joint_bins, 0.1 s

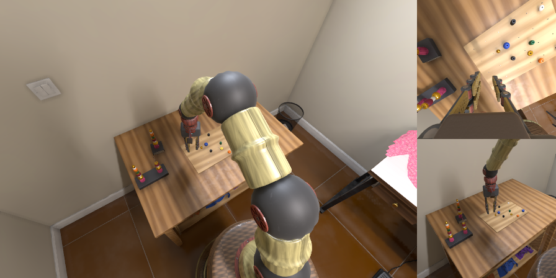R joints -15 25 34 82 1 38 22, 610 160 132, 0 1 -100, -13 -99 -1, 31. Torso joints 256. Base. Camera 51 181 977, 57 -11 -81, -18 -98 0

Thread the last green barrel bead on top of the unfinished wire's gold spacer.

136 131 128 127 127 127 134 59 128 128 128 128
